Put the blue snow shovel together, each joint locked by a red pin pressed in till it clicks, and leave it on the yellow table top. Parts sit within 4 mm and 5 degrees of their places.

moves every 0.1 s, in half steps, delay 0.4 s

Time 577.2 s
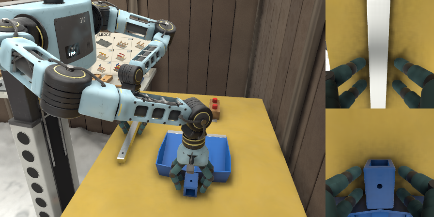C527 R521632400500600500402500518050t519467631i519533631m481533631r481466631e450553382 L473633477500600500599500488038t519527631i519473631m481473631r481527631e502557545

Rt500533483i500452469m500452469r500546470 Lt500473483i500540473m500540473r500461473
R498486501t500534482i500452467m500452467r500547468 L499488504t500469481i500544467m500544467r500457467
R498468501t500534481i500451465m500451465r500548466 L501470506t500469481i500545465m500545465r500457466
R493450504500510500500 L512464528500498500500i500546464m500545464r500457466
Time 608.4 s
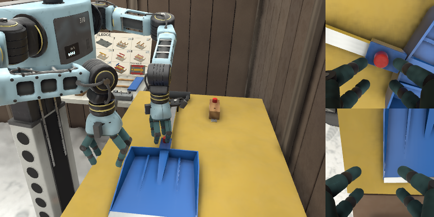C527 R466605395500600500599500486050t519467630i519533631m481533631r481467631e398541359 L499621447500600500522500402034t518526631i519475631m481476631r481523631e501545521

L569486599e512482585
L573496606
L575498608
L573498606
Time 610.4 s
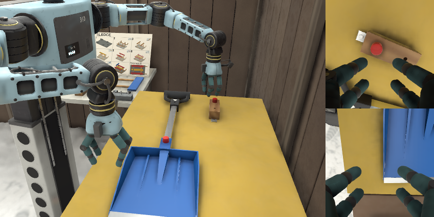C527 R466605395500600500599500486050t519467630i519533631m481533631r481467631e398541359 L555616524499600499522499402034t518525631i519475631m481476631r481525631e497541571

L498502500
hold
hold
L498502500t500495500i500505500m500506499r500495500
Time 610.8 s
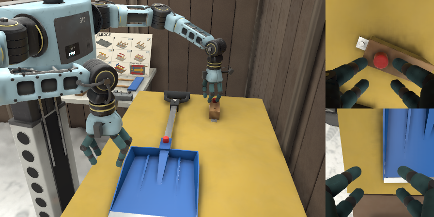C527 R466605395500600500599500486050t519467630i519533631m481533631r481467631e398541359 L556622524500600500522500402034t518525631i519475631m481476631r481525631e498542569

L498504500t500489500i500510500r500490500
L498504500m500505500
Lt500496500i500504500m500504500r500496500
Lt500501500i500499500m500504500r500497500
L498496501t500499500i500502500m500501500r500499500
L498480501t500492498i500511497m500509497r500490497
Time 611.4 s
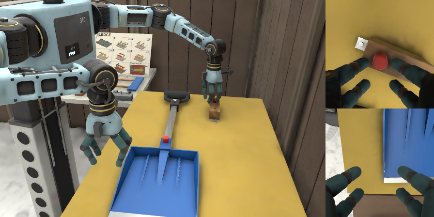C527 R466605395500600500599500486050t519467630i519533631m481533631r481467631e398541359 L556623524500600500522500402021t518518631i519481631m481480631r481519631e498543569

L498462500t500487495i500520492m500517493r500482492
L498444500t500484493i500525488m500521490r500478489
L494436501t500486494i500523489m500514493r500486493
L481430502i500522490m500510495r500490495
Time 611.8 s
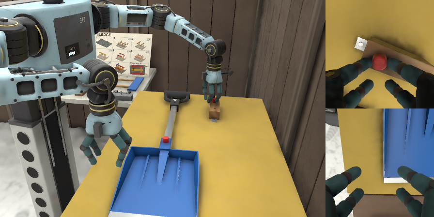C527 R466605395500600500599500486050t519467630i519533631m481533631r481467631e398541359 L556622524500600500522500402019t518517631i519482631m481483631r481515631e498542569

L462430503i500521491m500509496r500491496
L429446504t501487495m500508496r500492496
L396466504t501488496i500520492m500508497r500492497
L371482504m500507497r500493497
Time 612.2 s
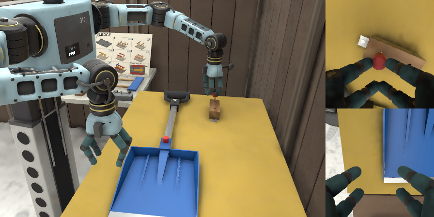C527 R466605395500600500599500486050t519467630i519533631m481533631r481467631e398541359 L555614524501600500522500402015t518515630i519484631m481493627r481504627e497540571

L361490504t500489496i500519492
L361492504t500490496i500517493m500505497r500495497
L368496503t500491497i500515494m500504499r500497499
L388510504t500492497i500514495m500502499r500498499
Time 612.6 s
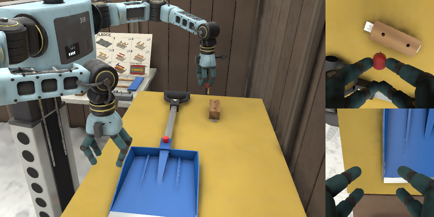C527 R466605395500600500599500486050t519467630i519533631m481533631r481467631e398541359 L545605524501600500522500402015t519515630i519484631m481493627r481505627e492536579

L415526504
L450538502i500513495m500502499r500499499
L477538501t500493498e502504500
L492526500m500501500e507500496
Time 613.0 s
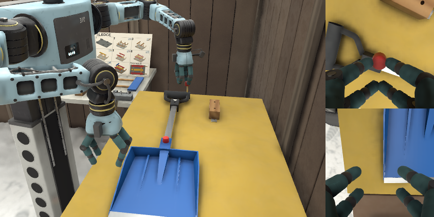C527 R466605395500600500599500486050t519467630i519533631m481533631r481467631e398541359 L519603525502600500522499402015t519515631i519483631m481492628r481505627e481537593

R498500500 Li501513495m500502499
L498504501
L498500501
Li501512496m500501500r500499500
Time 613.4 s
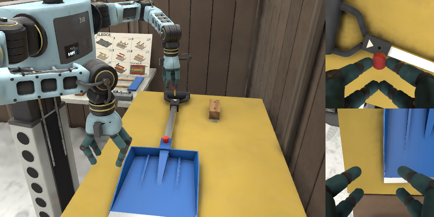C527 R466605395500600500599500486050t519467630i519533631m481533631r481467631e399541359 L510609525501600500522500402016t519515631i519483631m481492628r481506627e479538594

Li501512496
L500506502i501512496
L501514504i501512496
L501520504i501511496m500501500
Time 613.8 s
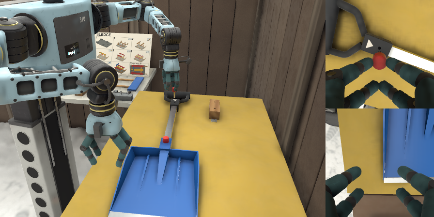C527 R466605395500600500599500486050t519467630i519533631m481533631r481467631e398541359 L510610525500600500522500402016t519516631i519483631m481492628r481506627e479538594

L500522502t500494498i501510496m500499500r500501500
L498520500i501510497
L498516500i501509497
L498514501i501510497
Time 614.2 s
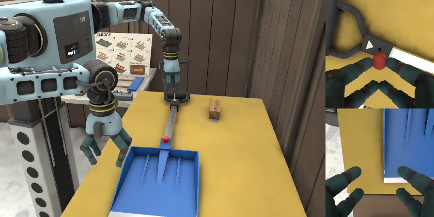C527 R466605395500600500599500486050t519467630i519533631m481533631r481467631e398541359 L511612526500600500522500402016t519515631i519483631m481492628r481506628e479539594

L498516501t499493498i502512496m500502500r500498500
L498518501i502513495m500502499r500497499
L498516501t500492497i502513495
L498512501t500493498i502512496r500499500
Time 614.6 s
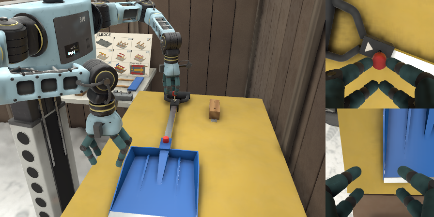C527 R466605395500600500599500486050t519467630i519533631m481533631r481467631e398541359 L511616526500600500522500402016t519515631i519483631m481491628r481507628e480539593

Lt500494498i502510496m500499500r500501500
Li502510496
Li502510496
Li502511496m500501500r500499500
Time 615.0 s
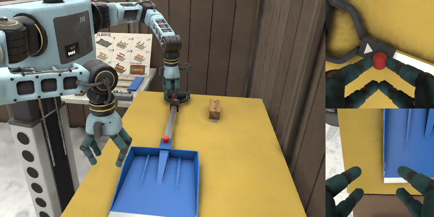C527 R466605395500600500599500486050t519467630i519533631m481533631r481467631e398541359 L511618526500600500522500402016t518515631i519483631m481492628r481506628e480540593

Lt500489496i502518493m500508497r500493497
Lt500478489i501534481m500523486r500478486
Lt500468480i501546464m500535472r500466471
L498502500t500466477i501548459m500536468r500464467
Li501549459m500536468
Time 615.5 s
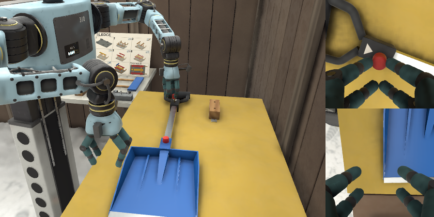C527 R466605395500600500599500486050t519467630i519533631m481533631r481467631e398541359 L511619526501600500522500402016t518515631i519483631m481491628r481506628e480540593

L498504501t501467479i501549458
L496510501i501549459
L494516501i501549459
L491520502
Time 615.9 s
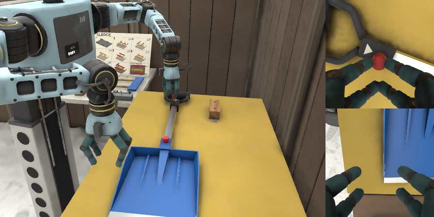C527 R466605395500600500599500486050t519467630i519533631m481533631r481467631e398541359 L511619526500600500522500402013t518513630i519484631m481494627r481503626e481540592

L493524502
L495526503
L493532502
L495536503
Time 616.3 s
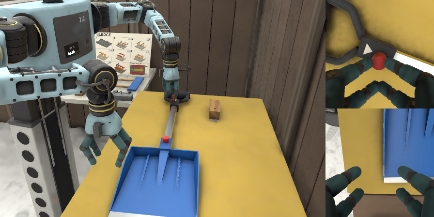C527 R466605395500600500599500486050t519467630i519533631m481533631r481467631e398541359 L510620526501600500522500402013t519513630i519484631m481494627r481503626e481541592

L495540505
L497532503
L493524504
L495524505
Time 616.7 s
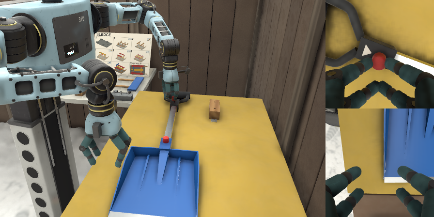C527 R465605394500600500599500486050t519467630i519533631m481533631r481467631e399541359 L510622526502600500522500402013t519513630i519484631m481494627r481503626e481541592

L495516505
L495508505
L495506505
hold
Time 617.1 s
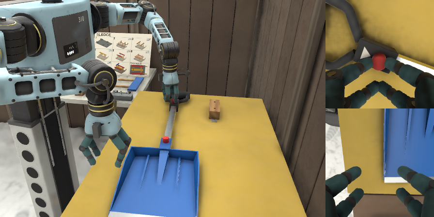C527 R465605394500600500599500486050t519467630i519533631m481533631r481467631e399541359 L510624526503600500522500402013t519513630i519484630m481494627r481503626e482542591

hold
L495504503t500473485i500540473m500529478r500472478
L495502503t500490496i500516494m500511494r500489494
Lt500501500i500499500m500499500r500501500
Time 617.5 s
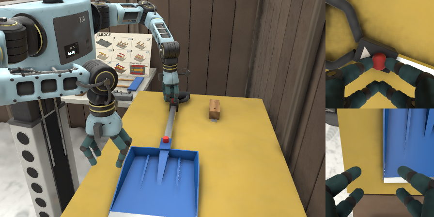C527 R466605394500600500599500486050t519467630i519533631m481533631r481467631e399541359 L510624526502600500522500402013t519514630i519484630m481494627r481503626e481542592

L497502503t500503500i500497500m500497500r500503500
L497500503t500504500i500495500m500496500r500505500
Lt500518501i500483500m500481503r500522503
L498498501t499527500i500479500m500474503r500528504
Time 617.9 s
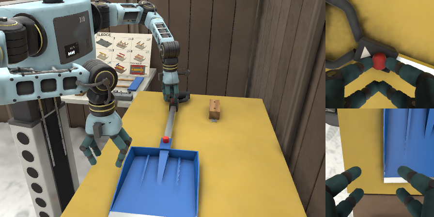C527 R466605395500600500599500486050t519467630i519533631m481533631r481467631e398541359 L510624526501600500522500402016t519515630i519483631m481493627r481504627e481542592

L498494500t499519500i500484500m500476503r500526503
L498480500t500507500i500492500
L498464501m500492500r500508500
L498444501m500496500r500504500
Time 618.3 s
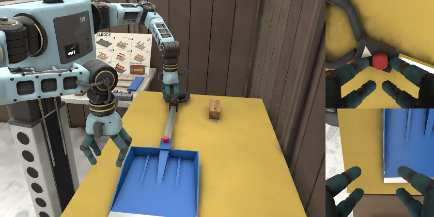C527 R466605395500600500599500486050t519467630i519533631m481533631r481467631e398541359 L510624526500600500522500402036t519526631i519474631m481483629r481516629e481542592

L498426500t500499500
L498408500
L498398500
Re502500499 L498400501e493472504
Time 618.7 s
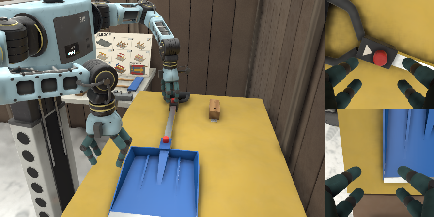C527 R466605395500600500599500486050t519467630i519533631m481533631r481467631e398541359 L510618526500600500522500402060t519539631i519462631m481463631r481536631e480541593

L498410501
L498428500
L498446500
L498468500
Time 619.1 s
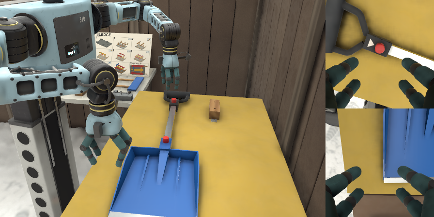C527 R466605395500600500599500486050t519467630i519533631m481533631r481467631e398541359 L510602526501600499522499402060t519538631i519462631m481462631r481537631e477537595

hold
hold
hold
hold
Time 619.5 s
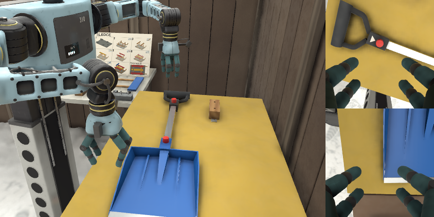C527 R466605395500600500599500486050t519467630i519533631m481533631r481467631e398541359 L510591526501600500522499402060t519538631i519462631m481462631r481537631e477534595

hold
hold
hold
hold
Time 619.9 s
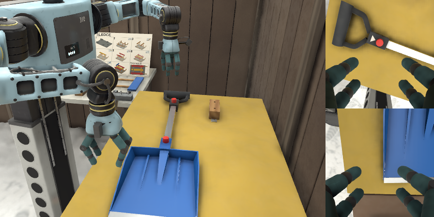C527 R466605395500600500599500486050t519467630i519533631m481533631r481467631e398541359 L510591526500600500522500402060t519538631i519462631m481462631r481537631e477534595

hold
hold
hold
hold
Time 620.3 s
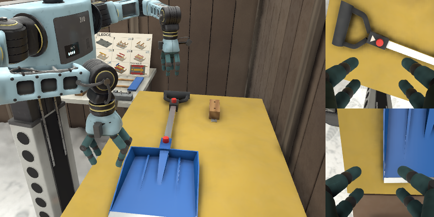C527 R466605395500600500599500486050t519467630i519533631m481533631r481467631e398541359 L510591526500600500522500402060t519538631i519462631m481462631r481537631e477534595

done
